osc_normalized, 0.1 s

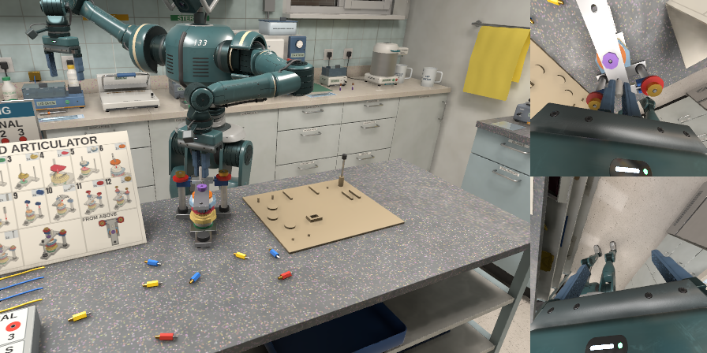R 375 -300 341, 0 0 -100, 0 -100 0, 110. L 492 285 159, -1 -1 -100, 1 -100 1, 13. Base. Camera 1299 813 600, -83 -35 -43, -40 92 3

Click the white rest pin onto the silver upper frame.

[0.000, 0.000, 0.000, 0.000, 0.000, 0.000, -1.00, -0.003, 0.000, -0.017, 0.000, 0.000, 0.000, 1.00, 0.000, 0.000, 0.000]
